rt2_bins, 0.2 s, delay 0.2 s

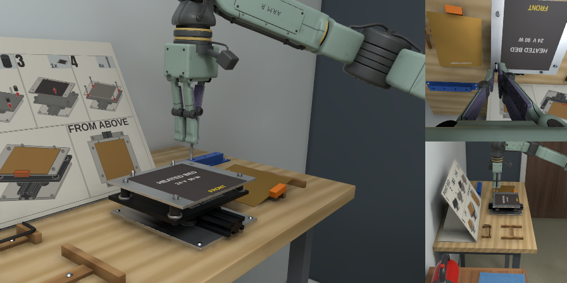R 538 497 120, 0 0 -100, -65 76 0, 7. Base. Camera -159 628 259, 95 -24 -21, -23 -97 5

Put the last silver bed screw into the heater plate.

0 128 127 126 128 128 128 246 128 128 128
